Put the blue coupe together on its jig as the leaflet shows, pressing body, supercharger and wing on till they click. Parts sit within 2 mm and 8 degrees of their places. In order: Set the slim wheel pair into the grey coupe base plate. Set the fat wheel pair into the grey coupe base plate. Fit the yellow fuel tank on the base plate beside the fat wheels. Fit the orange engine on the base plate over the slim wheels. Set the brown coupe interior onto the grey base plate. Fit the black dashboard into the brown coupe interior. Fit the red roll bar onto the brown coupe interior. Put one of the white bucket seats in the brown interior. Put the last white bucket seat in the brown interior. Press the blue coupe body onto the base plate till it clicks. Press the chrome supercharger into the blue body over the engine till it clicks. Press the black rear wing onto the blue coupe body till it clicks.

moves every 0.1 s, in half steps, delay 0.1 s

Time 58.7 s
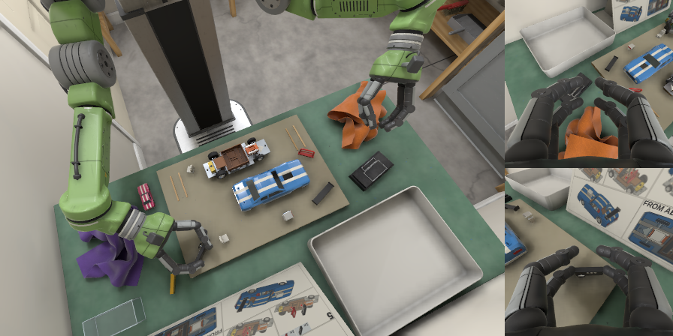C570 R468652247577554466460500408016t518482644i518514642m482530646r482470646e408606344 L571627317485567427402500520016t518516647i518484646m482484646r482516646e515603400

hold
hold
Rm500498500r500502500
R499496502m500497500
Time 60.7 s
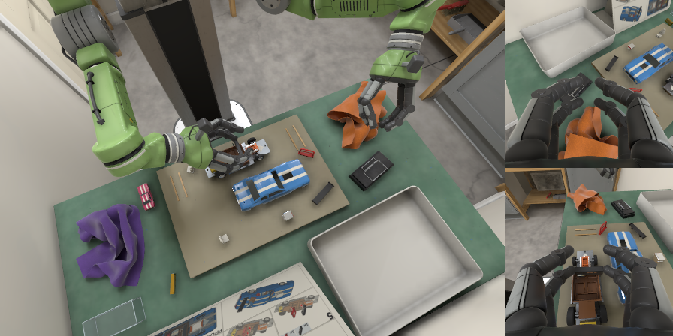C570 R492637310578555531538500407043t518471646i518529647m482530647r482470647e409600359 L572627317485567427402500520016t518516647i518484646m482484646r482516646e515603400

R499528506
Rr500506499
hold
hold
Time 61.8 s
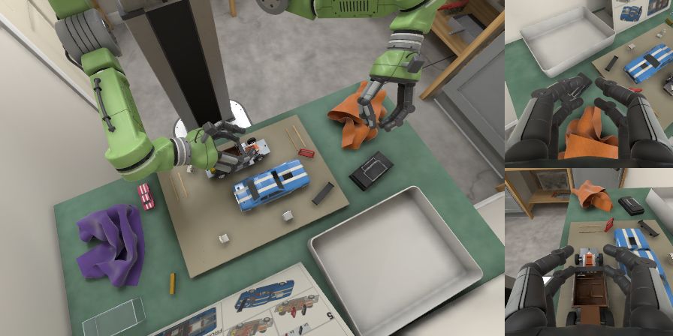C570 R492642311577554534540501408043t518471646i518529647m482530647r482470646e410602359 L572628317485567427402500520016t518516647i518484646m482484646r482516646e515603400

R499522502m500492498
R497518501
R497508501r500508499
hold
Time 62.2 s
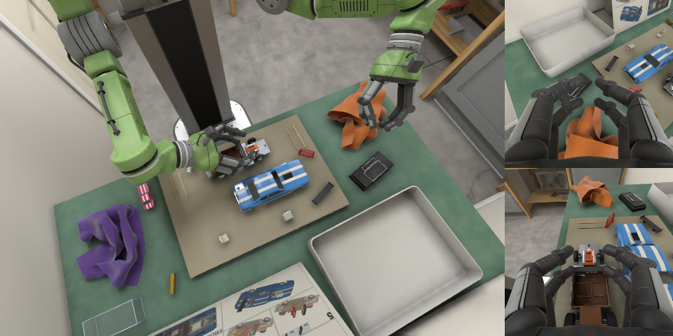C570 R492646311577554533539501408043t518471646i518529647m482530646r482470647e410603359 L572628317485567427402500520016t518516647i518484646m482484646r482516646e515603400

hold
R497500501
Rm500492499
Rr500509499
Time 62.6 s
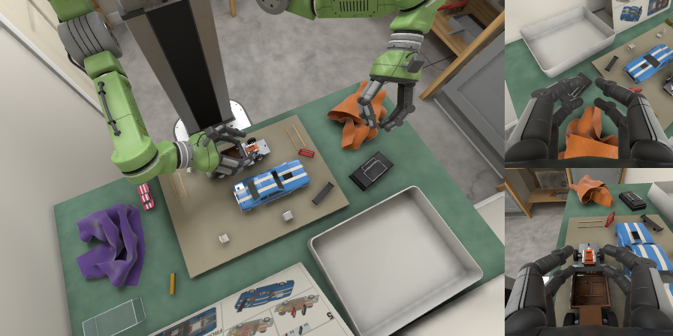C570 R492646311577554533539501408043t518471646i518529647m482530646r482470647e410604359 L572628317485567427402500520016t518516647i518484646m482484646r482516646e515603400

hold
hold
Rt500495500i500505500m500497499r500504498
Rm500498499r500503498
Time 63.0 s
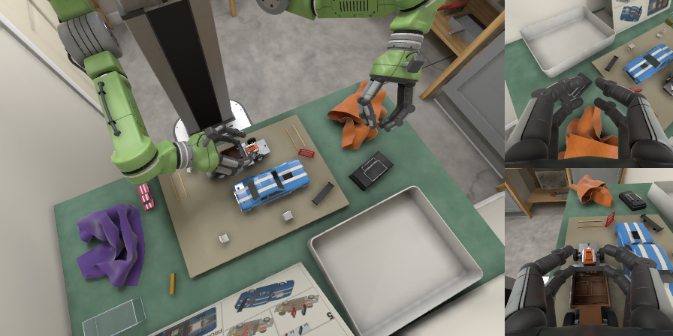C570 R492646311577554533539501408043t518471646i518529647m482530647r482470647e410604359 L572628317485567427402500520016t518516647i518484646m482484646r482516646e515603400

Rm500499499r500502498
Rm500499499r500501499
Rm500499499
Rm500500499r500499500
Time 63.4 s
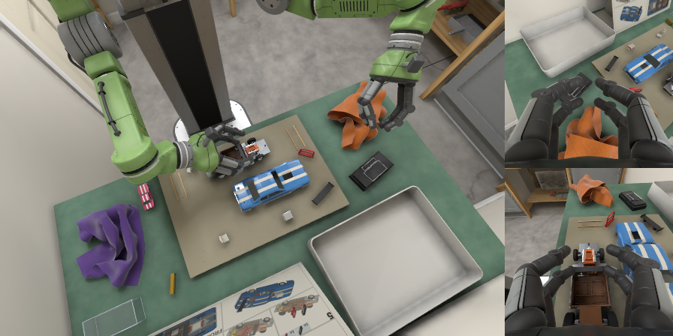C570 R492646311577554533539501408052t518466646i518534647m482531646r482469646e410604359 L572628317485567427402500520016t518516647i518484646m482484646r482516646e515603400

hold
R499498502m500501500r500499500
Rm500501501r500499501
R499488502m500502501r500498501
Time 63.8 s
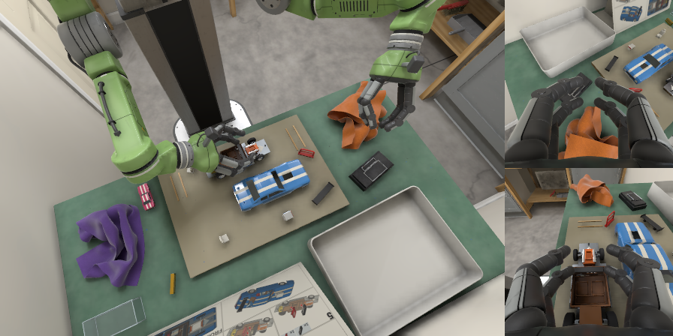C570 R492646311577554533539501408052t518466646i518534647m482532646r482468646e410604359 L572628317485567427402500520016t518516647i518484646m482484646r482516646e515603400

R499470502499500502500m500502501
R519458502498508506500t500505500i500494500m500495500r500506500
R549458504500520511500t500511500i500489500m500489500r500512500
R576468507500532515500t500511500i500488500m500488500r500512500
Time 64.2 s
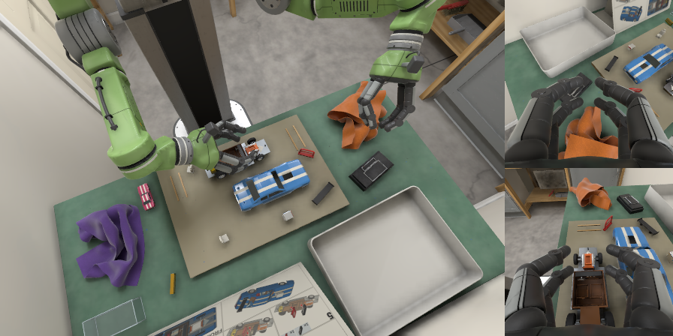C570 R494641311577556531537501407050t518467646i518533647m482533647r482468647e410602360 L571628317485567427402500520016t518516647i518484646m482484646r482516646e515603400

R592482505498540519500t500511500i500488500m500488500r500512500
R599494503498544519500t500509500i500495500m500495500r500505500
R603496503497546516500t500504500i500495500m500495500r500506500
R601496504497546512500t500499500i500498500m500499500r500502500
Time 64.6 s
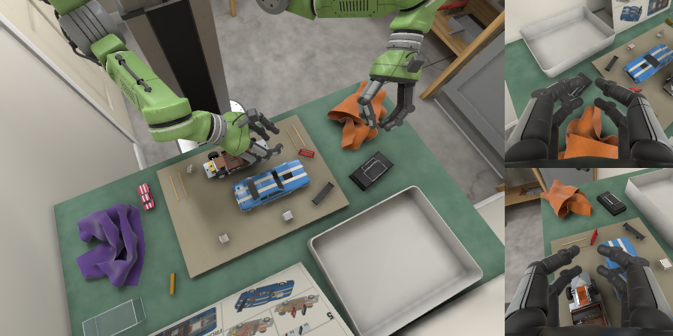C570 R513638311574567510510504401022t518481646i518520647m482519647r482481647e414600361 L572627317485567427402500520016t518516647i518484646m482484646r482516646e515603400

R597496507496546509500t500507497i500486495m500487495r500514495
R580500506495540507500t500502500i500498500m500498500r500501500
R555504504494528504500t500506498i500490497m500491497r500510496
R529508504497516503500t500513495i500481491m500481492r500519491
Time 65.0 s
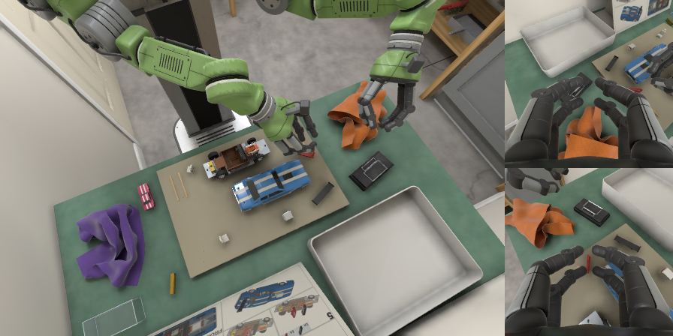C570 R533638311567573486479502402009t518486645i518511645m482512644r482490645e425597359 L572628317485567427402500520016t518516647i518484646m482484646r482516646e515603400

R510504502t500499502i500503502m500503502r500495502
Rt500494503i500510504r500490504
Rm500508503
hold
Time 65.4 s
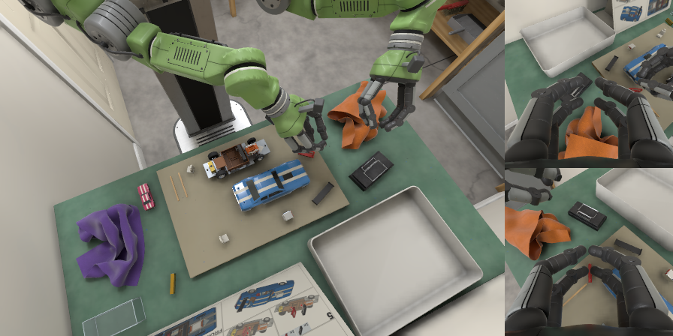C570 R538639311565573481472500404007t518487646i518510645m482511646r482489645e428597359 L572628317485567427402500520016t518516647i518484646m482484646r482516646e515603400

hold
hold
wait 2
R496498500
R494500499
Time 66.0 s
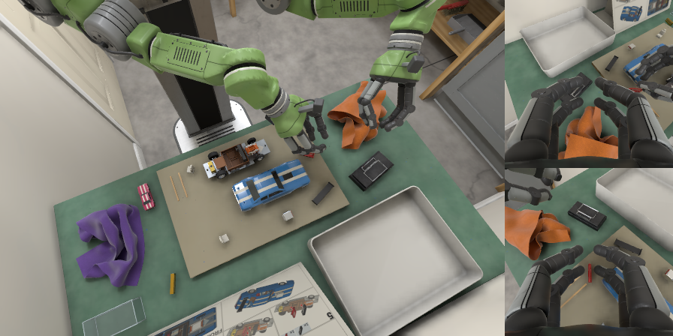C570 R538639311565573481472500404014t518485646i518515646m482515647r482485646e428597359 L572628317485567427402500520016t518516647i518484646m482484646r482516646e515603400

hold
hold
hold
R497508501
R496520498
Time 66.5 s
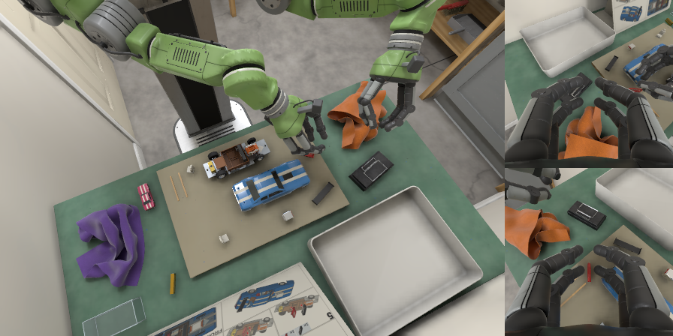C570 R537639311565573481472500404014t518485646i518515646m482515647r482485646e428597359 L572628317485567427402500520016t518516647i518484646m482484646r482516646e515603400

R496530498
R496534500
R497532503
R497526501
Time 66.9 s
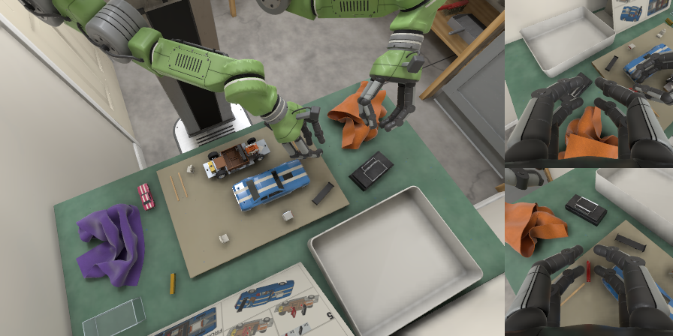C570 R537646311565573481472500404014t518485646i518515646m482515647r482485646e428600359 L572628317485567427402500520016t518516647i518484646m482484646r482516646e515603400

R497514501
hold
hold
Rt500503500i500498500m500497500r500502500
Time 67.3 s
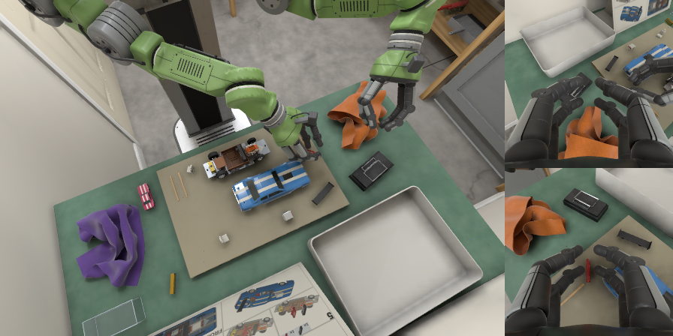C570 R537649311565573481472500404014t518485646i518515646m482515647r482485646e428600359 L572628317485567427402500520016t518516647i518484646m482484646r482516646e515603400

Rt500505500i500495500m500495500r500505500
Rm500495500
Rt500505500i500495500m500495500r500505500
Rt500505500i500495500m500495500r500505500
Rt500505500i500495500m500495500r500505500
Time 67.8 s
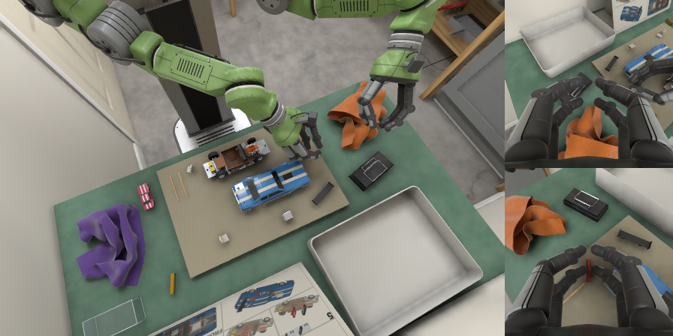C570 R537649311565573481472500404004t518490647i518510647m482510647r482490647e428600359 L572628317485567427402500520016t518516647i518484646m482484646r482516646e515603400

Rt500504500i500495500m500499500r500501500
Rt500502498i500495497m500494497r500506497
Rt500507496i500489494m500487494r500513494
Rt500502498i500497497m500494497r500505497
hold
R497496501i500497499m500495498
R497480501r500505498
